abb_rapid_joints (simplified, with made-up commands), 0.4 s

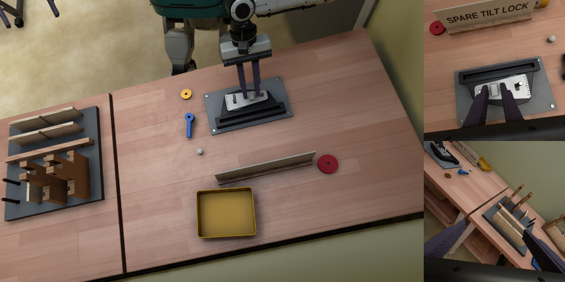R joints -11 53 73 128 -73 101 -41, 333 -396 236, 71 44 -54, 69 -60 42, 128. L joints 93 63 -87 132 -110 92 86, 435 273 69, 40 14 -91, 33 -95 0, 26. Torso joints 249. Base. Camera 867 347 867, -31 -19 -93, -17 97 -14
T_ROB_R: MoveAbsJ [-11.2,52.9,73.5,127.7,-72.7,100.9,-40.9], v10, fine, tool0;
T_ROB_R: g_MoveTo 128.0;
T_ROB_L: MoveAbsJ [93.4,63.5,-86.9,132.1,-109.5,92.4,86.5], v10, fine, tool0;
T_ROB_L: g_MoveTo 26.0;
Set_torso [249.0];
Set_base [0.0,0.0,0.0];

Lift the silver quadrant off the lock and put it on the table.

T_ROB_L: MoveAbsJ [92.4,63.6,-87.4,132.2,-110.8,91.6,86.7], v20, fine, tool0;
T_ROB_L: g_MoveTo 0.0;
Set_base [-0.2,0.0,0.0];
